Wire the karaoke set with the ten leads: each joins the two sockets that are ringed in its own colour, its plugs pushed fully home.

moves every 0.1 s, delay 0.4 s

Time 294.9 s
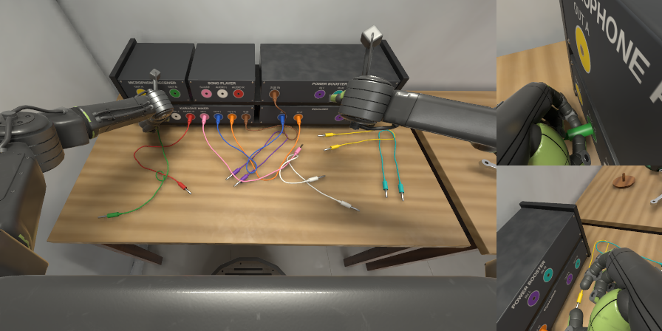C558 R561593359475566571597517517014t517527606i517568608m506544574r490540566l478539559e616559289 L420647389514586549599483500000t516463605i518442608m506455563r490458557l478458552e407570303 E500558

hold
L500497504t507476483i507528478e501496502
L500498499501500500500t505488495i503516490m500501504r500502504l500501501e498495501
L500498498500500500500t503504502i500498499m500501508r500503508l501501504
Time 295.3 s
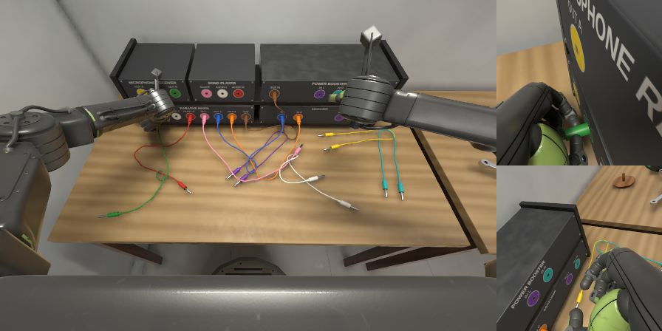C558 R561593359475566571597517517014t517527606i517568608m506544574r490540566l478539559e616559290 L420647390514586550599484501000t514462604i518441608m506455563r490457556l478458551e409571305 E500558

L501498499t502511503i499491500m500500508r500502506l501502505
Lt502513503i498489500m500500506r500501504
L501499499i498491500m500501505r500500504
L500498497t500503500i499497500m500501505r500500504l500500502
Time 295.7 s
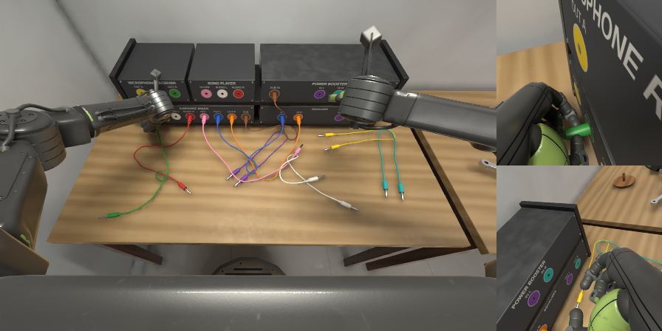C559 R561593359475566571597517517014t517527606i517568608m506544574r490540566l478539559e616559289 L420647389514585550599484501000t515462604i519442608m506455564r490458557l478458551e408570304 E500558

L499495495i500501500m500500504r500500505l500500502
L498490491500501500500m500500503
L497485486500504500500m500500501r500500501l500500501
L498486480500511501500m500500499r500500499l500500501
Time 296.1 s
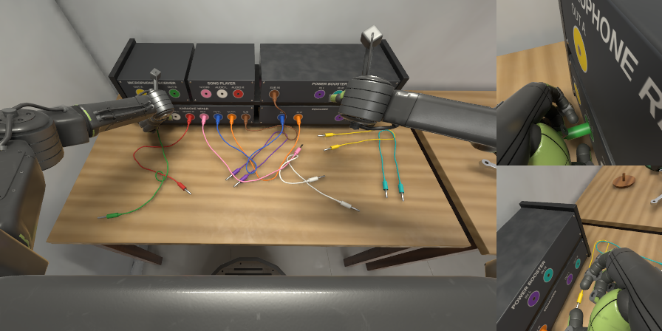C559 R561593358475566571597518517014t517527606i517568608m506544574r490540566l478539559e616559289 L420647389514585550599484501017t517475607i517431608m506457572r490460564l479460556e407569303 E500558

L500489475501518501500r500500498
L503493472501526501500
L505496471502531502500l501501501e468490471
L508499470502533502500e472491471
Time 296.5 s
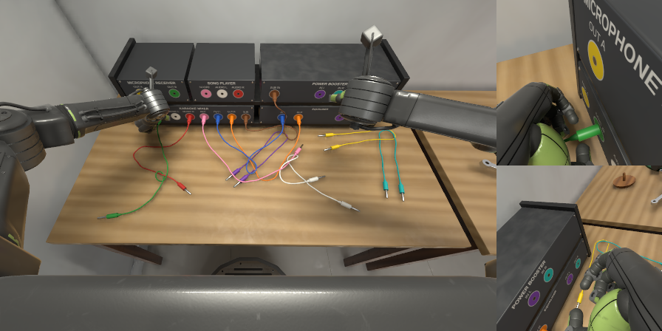C559 R561593358475566571597518517014t517527606i517568608m506544574r490540566l478539559e616559288 L420642384516586549599484496015t517474607i517432608m506457576r490460568l478460558e402566300 E500558

L512499471502533502500e476492472
L513499472502533502500e480493474
L513499473502533501500e483493476
L514499473503533500500e486492479
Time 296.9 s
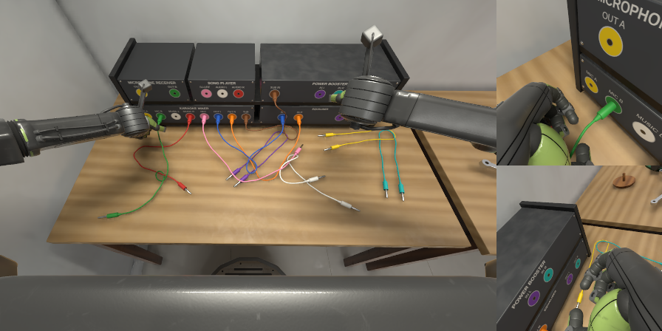C559 R561593358475566571597517517014t517527606i517568608m506544574r490540566l478539559e616559288 L422640373530585543592487463015t517474607i517432608m506456574r490460566l478460559e388562289 E500558

L514499473503533500500e490489485
L514499473503533501500
L515500474503533500500
L515504475502533500500
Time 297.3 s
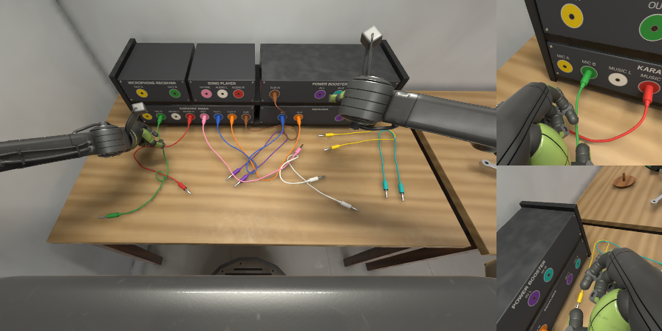C559 R561593358475566571597517517014t517527606i517568608m506544574r490540566l478539559e616559289 L428640359546585523558491419015t517474607i517432608m506456574r490460566l479461560e379559278 E500558

L514508477502533500500
L511513480503533499500
L509518481503533498500e516501525
Re500501500 L509520481502532499500e514514520
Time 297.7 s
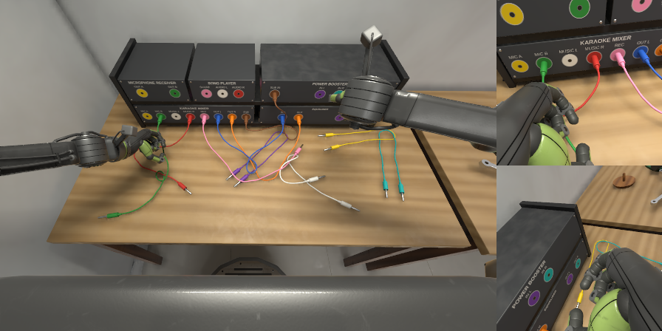C559 R561593359475566571597517517014t517527606i517568608m506544574r490540566l478539559e616559289 L435641347552585501511495401015t517474607i517432608m506456574r490460566l479461560e376554273 E500558

L509520481501530499500e512521515
Re500496501 L507514486501522499500e509518509
L504509490501514499500e505515505
L502503495501507499500
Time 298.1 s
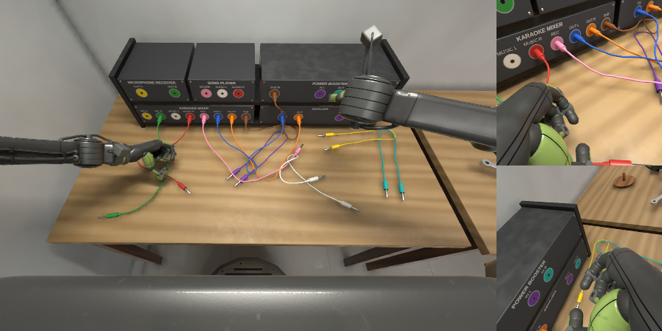C559 R561593358475566571597517517014t517527606i517568608m506544574r490540566l478539559e616558289 L439648337548585479462499408015t517474607i517432608m506456574r490460566l479461560e382549282 E500558

L501501498500502500500
L501498500
hold
hold
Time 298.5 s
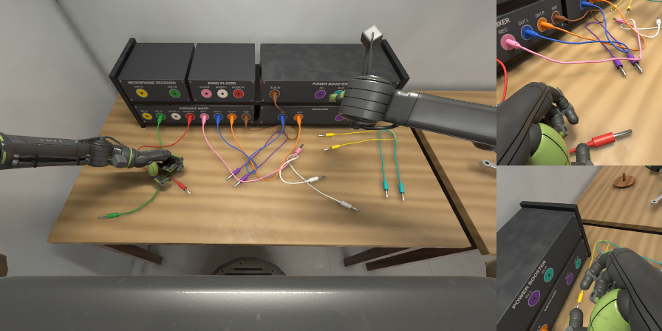C559 R561593358475566571597517517014t517527606i517568608m506544574r490540566l478539559e616558289 L441654331541585467436501423015t517474607i517432608m506456574r490460566l479461560e385556286 E500558

hold
L503501496
L506504493e498506496
L509509490500499500500e497511494
L510512489e499513496
L508513492e501514498
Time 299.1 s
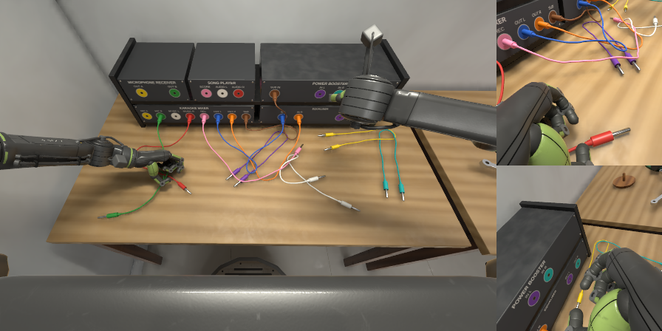C559 R561592358475566571597517517014t517527606i517568608m506544574r490540566l478539559e616558289 L441654331541585466436501423015t517474607i517432608m506456574r490460566l479461560e385556287 E500558

L504512496e502513499
L501509498500500501500e502509500
L500505499
hold
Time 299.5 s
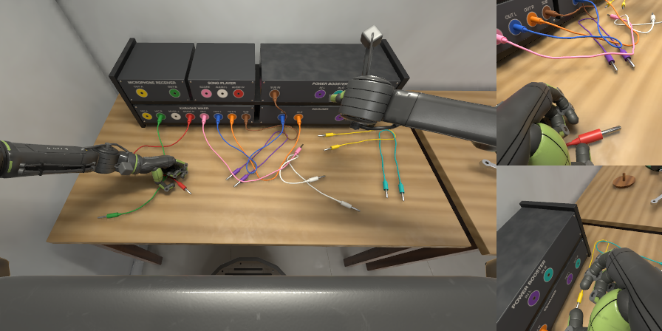C559 R561593358475566571597517517014t517527606i517568608m506544574r490540566l478539559e616558289 L445658328541585467437500423015t517474607i517432608m506456574r490460566l479461560e385561285 E500558

Lt499499500
hold
hold
Lt499495500i500505500
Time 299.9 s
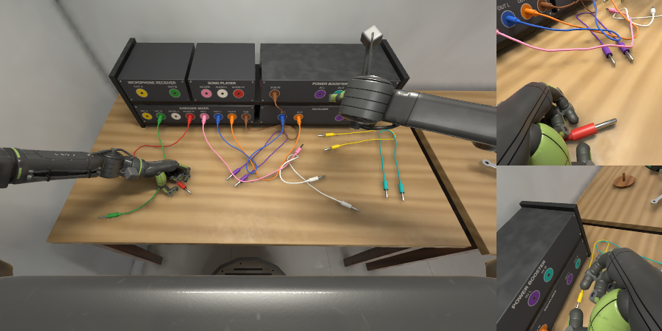C559 R561593358475566571597517517014t517527606i517568608m506544574r490540566l478539559e616558289 L446662327541585467437500423015t518474606i517432607m506456574r490460566l479461560e385564285 E500558

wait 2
Li500504501
Li500504501
Lt499502501i500504501
Lt500504500i501505500
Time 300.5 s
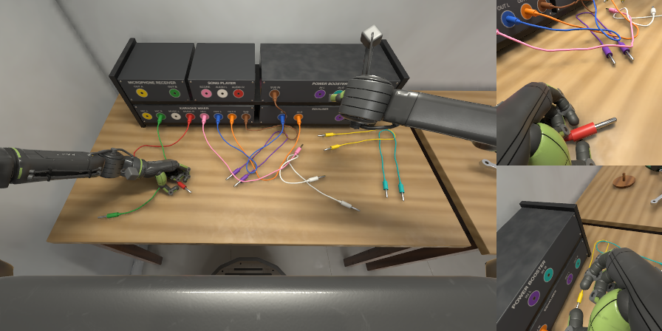C559 R561593359475566571597517517014t517527606i517568608m506544574r490540566l478539559e616558289 L446662328541585467437500423010t518471606i518436607m506457574r490460566l479461560e385564285 E500558

Li501505500
Li501505500
Lt499501501i500505500
Lt499501501i500505500
